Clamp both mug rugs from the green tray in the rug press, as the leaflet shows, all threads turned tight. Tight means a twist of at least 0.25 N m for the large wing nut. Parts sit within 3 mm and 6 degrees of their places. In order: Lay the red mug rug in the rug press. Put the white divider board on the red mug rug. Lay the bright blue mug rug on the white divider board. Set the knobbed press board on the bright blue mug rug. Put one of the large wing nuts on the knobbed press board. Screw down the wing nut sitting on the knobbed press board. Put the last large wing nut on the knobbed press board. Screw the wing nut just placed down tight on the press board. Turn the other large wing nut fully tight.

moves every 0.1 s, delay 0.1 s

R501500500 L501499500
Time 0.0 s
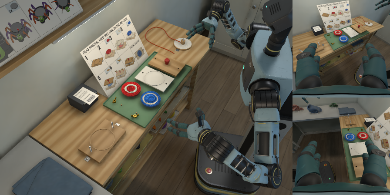C549 R572715532445546430422503562112t519434631i519566631m481566631r481434631e647751578 L539710399463543582591501541112t519566631i519434631m481434631r481566631e615739356

R501497500 L501497500
R501492500e500492500 L501492500e500493500
R501484500e500484500 L501484500e500485500
R502475500e500476500 L502475500e500476500
R502468500e498470503 L502467501e498470499
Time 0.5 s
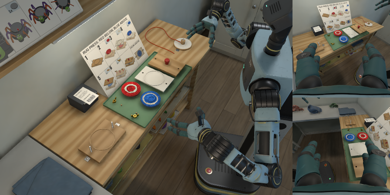C549 R572712532446546430422503563112t519434631i519566631m481566631r481434631e647747579 L539707399463543582591501541112t519566631i519434631m481434631r481566631e615735356

R502466500e497468503 L502465501e498469498
R501467501e498469502 L501467501e499469499
R501469501e499470501 L501469500e500470500
R501470500e500471500 L501470500e500471500
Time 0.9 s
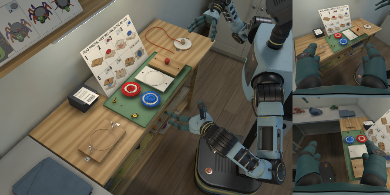C549 R572702532446546430422503562112t519434631i519566631m481566631r481434631e646737580 L539697399463543582591501541112t519566631i519434631m481434631r481566631e614725355

R501470500e500471500 L501470500e500471500
R501471500e500471499 L501470500e500471500
R501471500e501472499 L501471500e501471500
R502472500e501472499 L502471500e501472500
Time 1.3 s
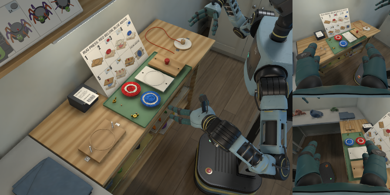C549 R572693532446546430422503562112t519434631i519566631m481566631r481434631e646728580 L539688399463543582591501541112t519566631i519434631m481434631r481566631e614716355

R502474500e502474498 L502474500e502474501
R502480500e504479495 L502480500e503478502
hold
hold
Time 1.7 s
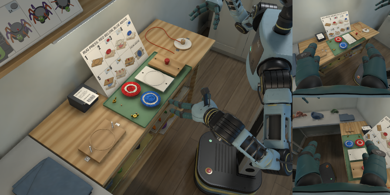C549 R572685532445546430422503563112t519434631i519566631m481566631r481434631e647721578 L539680399463543582591501541112t519566631i519434631m481434631r481566631e615709356

hold
R501499501
hold
hold
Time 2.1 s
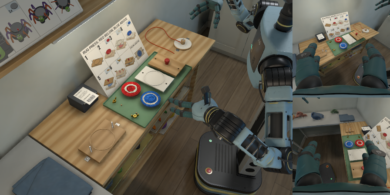C549 R572685532446546430422503562112t519434631i519566631m481566631r481434631e647721578 L539680399463543582591501541112t519566631i519434631m481434631r481566631e615708356

hold
B504501494
B514505481
B528509464
B540512448
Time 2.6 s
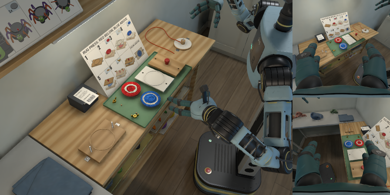C549 R572684534443545432424503565112t519434631i519566631m481566631r481434631e647721578 L535679403465543583593501538112t519566631i519434631m481434631r481566631e604708357

B549514437
B554515430
B555516428
B551515432
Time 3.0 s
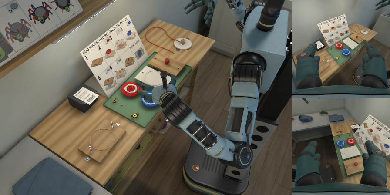C549 R562685546432546443437503578112t519434631i519566631m481566631r481434631e646721575 L502680423481543588598501521112t519566631i519434631m481434631r481566631e562708367

B545513441
B535510454
B523507470
B510503487
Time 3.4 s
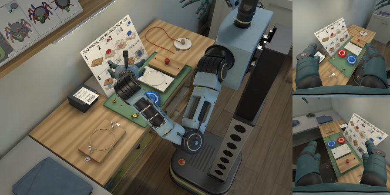C549 R557685558424546454450503587112t519434631i519566631m481566631r481434631e645721573 L478680446495543590600500505112t519566631i519434631m481434631r481566631e533708379

hold
hold
hold
hold
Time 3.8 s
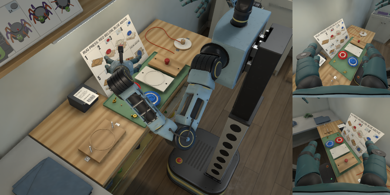C549 R559684558423545455451503587112t519434631i519566631m481566631r481434631e645721574 L479679447496543590600501504112t519566631i519434631m481434631r481566631e532708379

hold
hold
hold
hold
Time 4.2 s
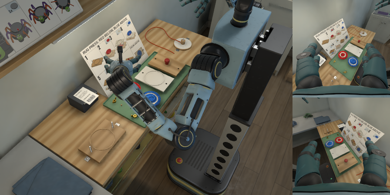C549 R557685559423546455451503587112t519434631i519566631m481566631r481434631e645721574 L477680448496543590600501504112t519566631i519434631m481434631r481566631e532708379

hold
hold
hold
Lt500502499i500498499m500498499r500502499
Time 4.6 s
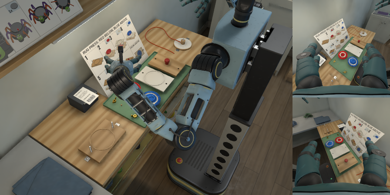C549 R558685559423546455451503587112t519434631i519566631m481566631r481434631e645721574 L478680448496543590600501504112t519566631i519434631m481434631r481566631e532708379

Lt500510495i500490495m500490495r500510495
Lt500520489i500480489m500480489r500520489
Lt500524484i500476484m500476484r500524484
Lt500518487i500481486m500481486r500520486
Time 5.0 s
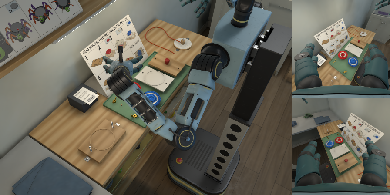C549 R558685559423546455451503587112t519434631i519566631m481566631r481434631e645721574 L478680448496543590600501504112t519581624i519421625m481421625r481579625e532708379

hold
hold
hold
Li500498498m500498498
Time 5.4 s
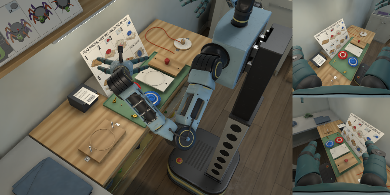C549 R558685559423546455451503587112t519434631i519566631m481566631r481434631e645721574 L478680448496543590600501504112t519594613i519408614m481408614r481595613e532708379

L501499500
L498500501500499503500
L492501504500497506500
L485502507501494512500
L477502510501492517500
L469501512501489524500
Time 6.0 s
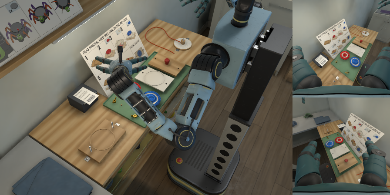C549 R558685559423546455451503587112t519434631i519566631m481566631r481434631e645721574 L474680449490542590599508507112t519594613i519408615m481408615r481595613e532709380

L463498513499487531500
L458495514498485539500e503509505
L456489513496484546500e504510506
L456480512495483554500e505512507
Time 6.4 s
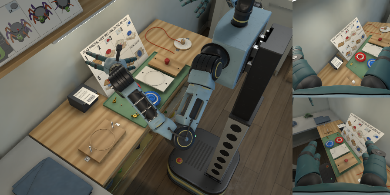C549 R558685559423546455451503587112t519434631i519566631m481566631r481434631e645721574 L462680454465535587590540520112t519594613i519408615m481408615r481595613e532712382

L461469511492482562500
L470458511489480570500
L482449511486479574500
L494446511484478575500
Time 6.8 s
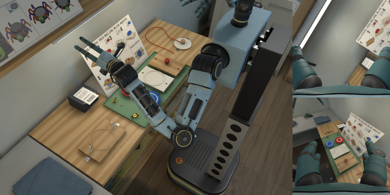C549 R558685559423546455451503587112t519434631i519566631m481566631r481434631e645721574 L448670457434508575541587527112t519594613i519408615m481408615r481595613e533716385

L503453513481478571500e502515514
L506466516479479564500e500513513
L507481522477480557500e497511513
L509495530474482552500e496510514
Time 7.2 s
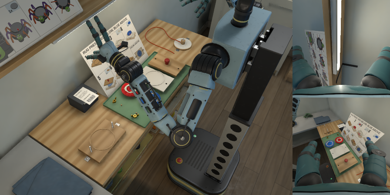C549 R558685559423546455451503587112t519434631i519566631m481566631r481434631e645721574 L447656461427469561466594507112t519594613i519408615m481408615r481595613e533720389

L516505541471485551500e495509514
L525515553468489551500e494508513
L536524564465493551500e494506512
L545536573463498552500e493505512
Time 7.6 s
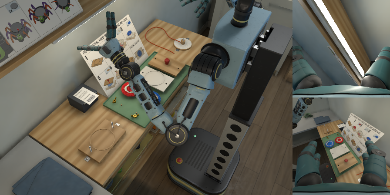C549 R558685559423546455451503587112t519434631i519566631m481566631r481434631e645721574 L452657474440450562423558473112t519594613i519408615m481408615r481595613e531723393

L554550579460502553500e493504511
L561565581457507553500e493504511
L566580579455510552500e493503510
L568594573453513551500e492502510
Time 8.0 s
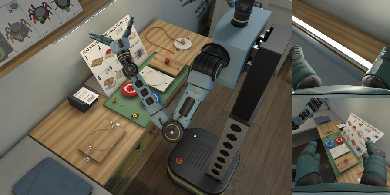C549 R558685559423546455451503587112t519434631i519566631m481566631r481434631e645721574 L469672499469454584408493462112t519594613i519408615m481408615r481595613e530725398

L567605563452516550500e492501509
L564611550452519549500e490500509
L557612534452521547500e489499509
L547609518451522545500e488499510
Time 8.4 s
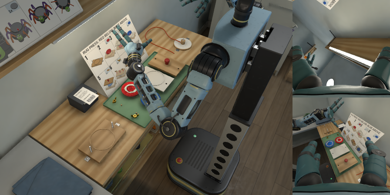C549 R558685559423546455451503587112t519434631i519566631m481566631r481434631e645721574 L490705520500493600426433495112t519594613i519408615m481408615r481595613e529727402

L534602503451520542500e487498511
L518593490451517539500e487498512
L504582480453513536500e487499512
L491570473455509533500e488499513
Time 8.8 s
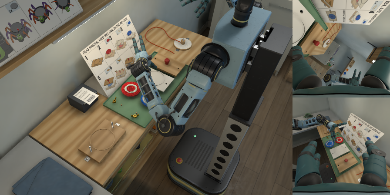C549 R558685559423546455451503587112t519434631i519566631m481566631r481434631e645721574 L501738522511546588466418547112t519594613i519408615m481408615r481595613e525726405

L482556469459505531500e490500512
L476543467463501528500e491499512
L474532468467499526500e492500511
L473522470472497523500e493500510
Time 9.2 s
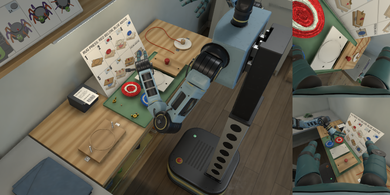C549 R558685559423546455451503587112t519434631i519566631m481566631r481434631e645721574 L496757512495580560494440580112t519594613i519408615m481408615r481595613e523726408

L475514473476497520500e494500509
L479508477481496516500e496500507
L484504482485497513500e497500506
L488501487490497509500
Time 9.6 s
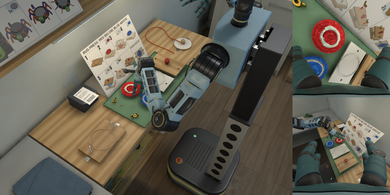C549 R558685559423546455451503587112t519434631i519566631m481566631r481434631e645721574 L487763503475589537502462592112t519594613i519408615m481408615r481595613e521726410

L493500492494498506500
L497500495
hold
hold
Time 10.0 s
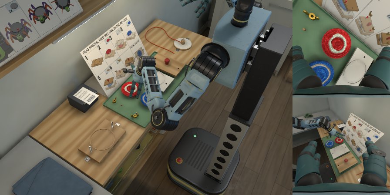C549 R558685559423546455451503587112t519434631i519566631m481566631r481434631e645721574 L485763500468590530502469595112t519594613i519408615m481408615r481595613e521726410

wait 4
L501499499
hold
hold
L500500499498500499500t500496503i500504503m500504503r500496503
L499502500497500497500t500487509i500513509m500513509r500486509
L498504501495500495500i500513508m500513508
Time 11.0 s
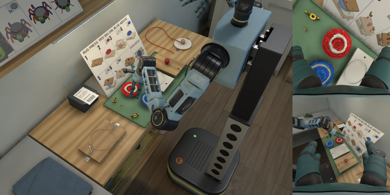C549 R558685559423546455451503587112t519434631i519566631m481566631r481434631e645721574 L485763500468590530502469595112t519592615i519410616m481410616r481593615e520726411

L496507502493500492500t500489506i500512507m500512507r500489506
L495508503491500490500t500490506i500510506m500510506r500489507
L495509503490500489500t500490506i500513508m500513508r500489507
L495509503490500489500t500488507r500488508
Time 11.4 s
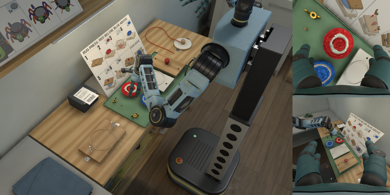C549 R558685559423546455451503587112t519434631i519566631m481566631r481434631e645721574 L483765501476595522499477597112t519576625i519424625m481424625r481577624e518726417

L495510503490500489500t500497502i500504502m500504502r500496502e486495526
L494510504490500489500t500493503i500510503m500510503r500490504e483491525
L494510503489500489500t500499500i500503501m500503501r500496501
L494510503490500490500t500494503i500510504m500510504r500490504
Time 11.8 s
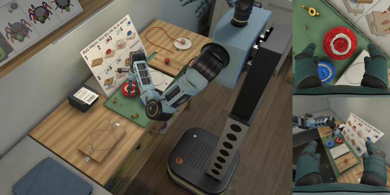C549 R558685559423546455451503587112t519434631i519566631m481566631r481434631e645721574 L482769502488599511497488599112t519568630i519435630m481435630r481567630e513724425

L495510502491500490500t500500501i500498500m500498500r500501501
L496512502493500492500r500502500
L498514501
L499515500
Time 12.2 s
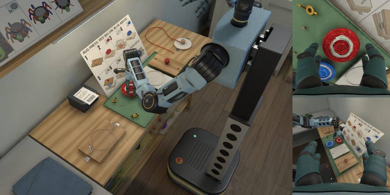C549 R558685559423546455451503587112t519434631i519566631m481566631r481434631e645721574 L480773503499600501497499600112t519567631i519435631m481435631r481566631e511722432

L500516499499500499500
L500513499
L500510499
hold
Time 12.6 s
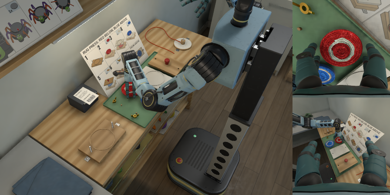C549 R558685559423546455451503587112t519434631i519566631m481566631r481434631e645721574 L480777503500600500497500600112t519567631i519434631m481434631r481567631e512723433

L501503499
hold
L501500499t500493500i500506500m500506500r500494500
Lt500492501i500505501m500505501r500495501
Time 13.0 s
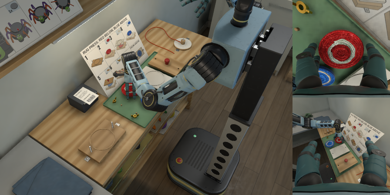C549 R558685559423546455451503587112t519434631i519566631m481566631r481434631e645721574 L480779503500600500497500600112t519567631i519434631m481434631r481567631e512723433

Lt500495502i500509503m500509503r500492503
Lt500496500i500504500m500504500r500495500
Lt500502499i500498499m500498499r500497499
Lt500499500i500502501m500502501r500498501
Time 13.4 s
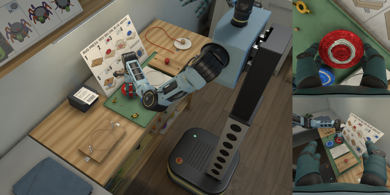C549 R558685559423546455451503587112t519434631i519566631m481566631r481434631e645721574 L480778503500600500497500600104t519560632i519440632m481440632r481560632e512723433

Lt500495502i500511503m500511503r500491503
Lt500489503i500519504m500518504r500483504
hold
Li500516503
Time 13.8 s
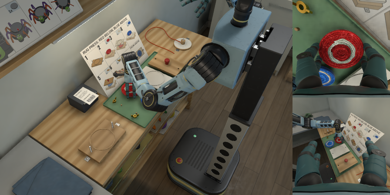C549 R558685559423546455451503587112t519434631i519566631m481566631r481434631e645721574 L480778503500600500497500600101t519559632i519441632m481441633r481559633e512723433

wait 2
R501500501500501500500 L500497499
R501502504 L500493499
R500504509500503499500 L499486496501499502500
R500506514500505499500 L498480491503497504500
R500508519500507498500 L495474481505494507500
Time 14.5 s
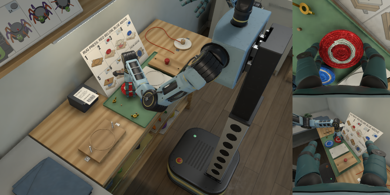C549 R558686561422546457453504588112t519434631i519566631m481566631r481434631e645721573 L480775502499600501496499600101t519559632i519441632m481442633r481559632e511723431

R500510522501508498500 L491470472507491509500
R500511524501508498500 L488468463509488512500e505496452
R500512524501508498500 L486468458511486514500e509494445
R501512525501508498500 L485469454511485515500e512490442
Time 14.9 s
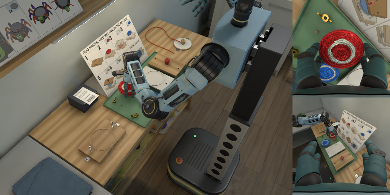C549 R557689569420547463461504592112t519434631i519566631m481566631r481434631e647722571 L476766493486599509485489598101t519559632i519441632m481442633r481559632e512722417

R502512525501509498500 L483470452511484516500e513485442
R503513524501509498500 L482473449509483514500e514481444
R504513524500509498500 L480478446507482511500
R505513523500509498500 L478485441505481508500
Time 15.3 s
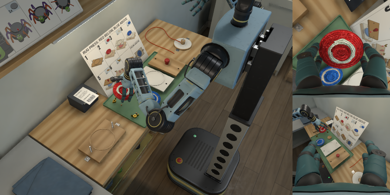C549 R558693577418549471469505595112t519434631i519566631m481566631r481434631e649723569 L470757477469594516471475592101t519559632i519441633m481442633r481559633e517716399

R505514523500509498500 L476492437502479504500
R506514522501509498500 L476497435501479501500
R506515522501508498500 L476499436500479498500e511476471
R507515521501508498500 L477501440499480494500
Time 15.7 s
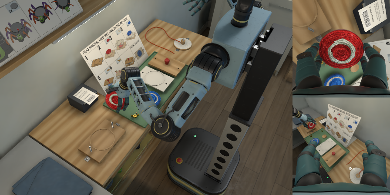C549 R559698585416551479478505597112t519434631i519566631m481566631r481434631e650724566 L462755457464592511452471583101t519559632i519441633m481442633r481559633e521707385

R508515520501508498500 L478503444499480490500
R508515520500509498500 L479506448499481486500
R509515519500509498500 L480507452499482483500
R509515518500509498500 L481508454499484481500
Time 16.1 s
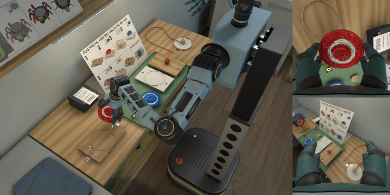C549 R561703592416552486487505599112t519434631i519566631m481566631r481434631e652725563 L455757440475597504432479571101t519559632i519441633m481442633r481559633e522704382

R510515517501508498500 L482508456499484481500
R511515517501508498500 L483510458499486482500
R511515517501508498500 L485512461499488485500
R511514515500508498500 L488514467499491490500
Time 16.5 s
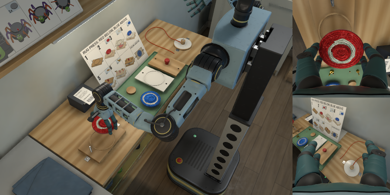C549 R564707597416554494496505600112t519434631i519566631m481566631r481434631e654726560 L450761427494600501419495559101t519559632i519441633m481442633r481559632e518703385

R510513513500508498500 L491514474499495494500
R509510510 L494512482499497497500
R507507507500504499500 L497509488
L499505493
